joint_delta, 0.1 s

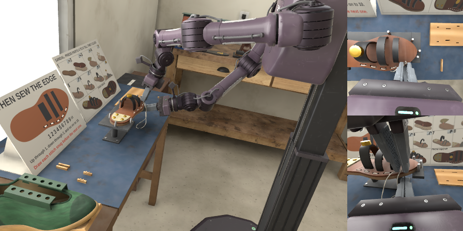R joints 15 25 -65 78 38 -13 -143, 572 -75 79, 94 19 -29, 20 -98 0, 1. L joints 76 -4 -100 56 -64 -22 -37, 570 -71 133, 31 -2 -95, -8 -100 0, 9. Torso joints 861. Base. Camera 269 1064 646, 13 -89 -44, -97 -21 14

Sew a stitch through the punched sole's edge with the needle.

R501474496440502534516499 L514512522538462494541508 B500500500
